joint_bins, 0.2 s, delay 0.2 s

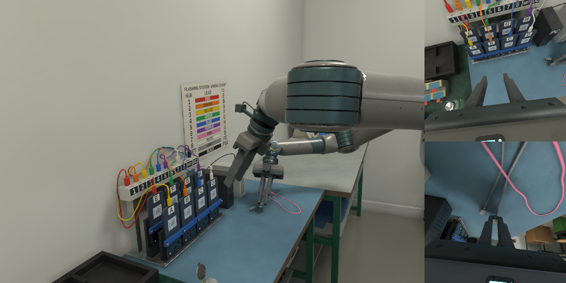R joints 51 29 -58 75 -85 69 -66, 658 -65 39, -6 70 -71, -100 -8 1, 14. L joints 106 60 -107 126 -113 69 -114, 611 294 261, 49 -5 -87, -9 -100 0, 46. Torso joints 704. Base. Camera 222 1080 566, 49 -85 -21, -87 -49 -5

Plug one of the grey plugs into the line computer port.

150 119 117 127 126 158 115 1 128 128 128 128 128 128 128 92 128 128 128 128
